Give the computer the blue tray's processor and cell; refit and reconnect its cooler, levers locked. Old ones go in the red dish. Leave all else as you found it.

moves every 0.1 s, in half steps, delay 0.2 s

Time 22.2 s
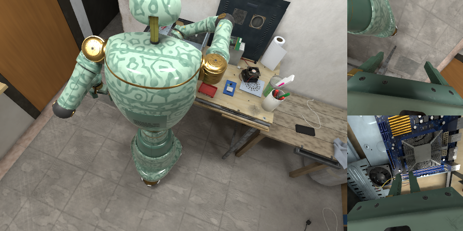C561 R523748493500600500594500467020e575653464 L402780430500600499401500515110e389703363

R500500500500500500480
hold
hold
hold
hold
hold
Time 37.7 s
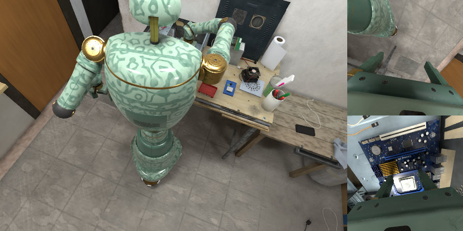C561 R541753509500600500594500467066e579657463 L402780430500600499401500515110e389703363

R500500500500500500483
hold
hold
hold
R499500498
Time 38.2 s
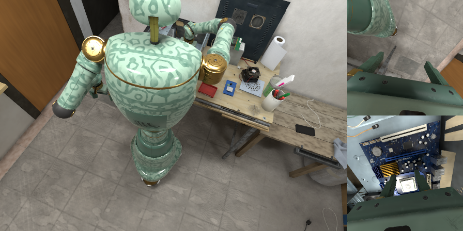C561 R541753510500600500594500467049e579657463 L402780430500600500401500515110e389703363

R497498492
R495496486
R495484482
R492470478
R490464468
R485466457e513462494
R487480463e505470497
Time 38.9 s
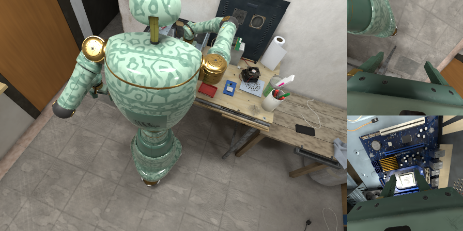C561 R540749506500600500594500467049e580654462 L402780430500600499401500515110e389703363

R494496480500500500513e498492501
R497514495
R501526502
R501520502
R500508500
